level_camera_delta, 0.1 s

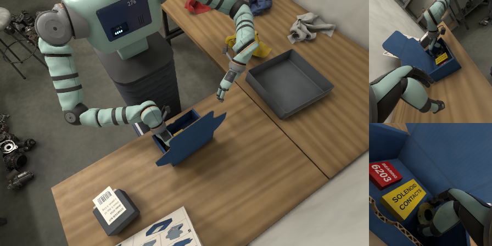R -108 851 321, 0 100 1, 60 0 -80, 52, tips 12 11 104, 17 78 107, 4 73 105. L 120 720 497, 0 100 -1, 56 1 83, 44, tips 13 -11 105, 18 -68 105, 3 -68 105. Base. Camera 1710, -6 89 45, 100 6 0

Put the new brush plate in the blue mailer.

R500501500500500500485t499508499i500500500m500492499 L500500500500500500501t500500500i500500500m500500500 B500500500
